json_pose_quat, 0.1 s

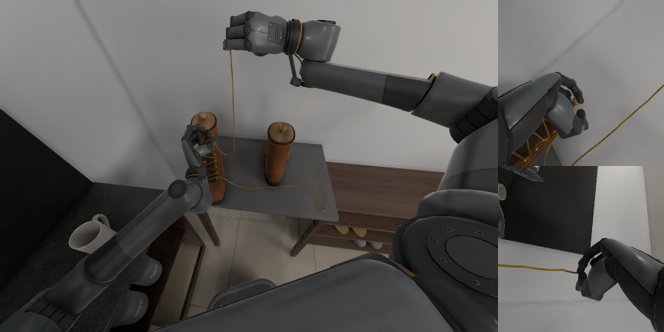R 605 -100 515, 70 69 -17, -59 70 40, 0, tips 17 41 108, 24 50 109, 6 45 65, -13 42 58. L 579 -8 292, 69 -71 12, -67 -70 -25, 3, tips 17 -32 107, 25 -61 109, 6 -43 75, -13 -41 66. Base. Camera 125 -21 630, 62 -17 -76, -27 -96 0
{"right": {"position": [0.605, -0.100, 0.515], "rotation": [0.532, -0.138, 0.753, 0.362], "gripper": 0.000, "thumb": [0.017, 0.041, 0.108], "index": [0.024, 0.050, 0.109], "middle": [0.006, 0.045, 0.065], "ring": [-0.013, 0.042, 0.058]}, "left": {"position": [0.579, -0.008, 0.292], "rotation": [0.200, 0.572, -0.332, 0.723], "gripper": 0.003, "thumb": [0.017, -0.032, 0.107], "index": [0.025, -0.061, 0.109], "middle": [0.006, -0.043, 0.075], "ring": [-0.013, -0.041, 0.066]}, "base": [0.000, 0.000, 0.000]}

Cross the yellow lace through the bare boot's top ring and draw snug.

{"right": {"position": [0.607, -0.085, 0.476], "rotation": [0.525, -0.141, 0.760, 0.356], "thumb": [0.018, 0.044, 0.106], "index": [0.024, 0.046, 0.106], "ring": [-0.013, 0.041, 0.059]}, "left": {"position": [0.583, -0.020, 0.309], "rotation": [0.241, 0.548, -0.349, 0.721], "thumb": [0.017, -0.032, 0.108], "index": [0.025, -0.060, 0.109], "ring": [-0.013, -0.040, 0.066]}}
